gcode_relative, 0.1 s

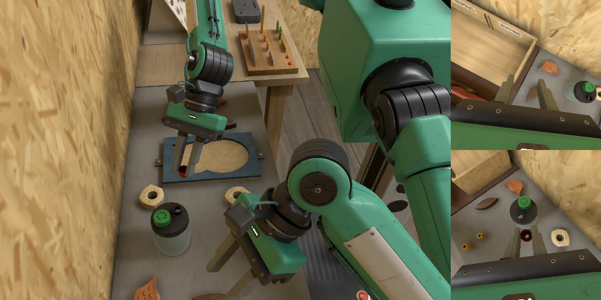R 492 248 164, 29 56 -78, 91 -42 2, 20. L 419 517 228, 54 22 -81, 39 -92 0, 42. Camera 426 751 729, -3 -70 -71, -100 3 0

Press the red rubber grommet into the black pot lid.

T1 G91 G1 X1.3 Y6.5 Z-2.2 A0.1 B-0.2 C0.7 S0.3
